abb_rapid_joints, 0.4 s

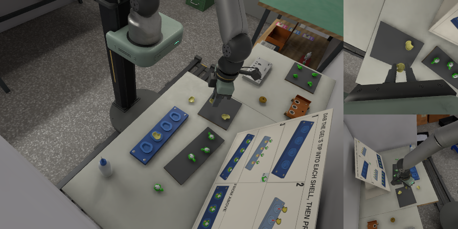R joints 8 25 -12 112 8 44 -58, 486 -146 63, 0 0 -100, 55 -83 0, 23. Torso joints 463. Base. Camera 601 -662 636, -28 52 -81, 80 59 10
MoveAbsJ [8.1,25.4,-12.3,111.7,7.5,43.7,-58.3], vmax, fine, tool0;
g_MoveTo 22.6;
Set_torso [463.1];
Set_base [0.0,0.0,0.0];

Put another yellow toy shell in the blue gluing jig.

MoveAbsJ [16.9,23.8,-15.6,114.9,9.4,42.6,-61.7], vmax, fine, tool0;
g_MoveTo 19.5;
Set_base [0.0,0.1,0.0];
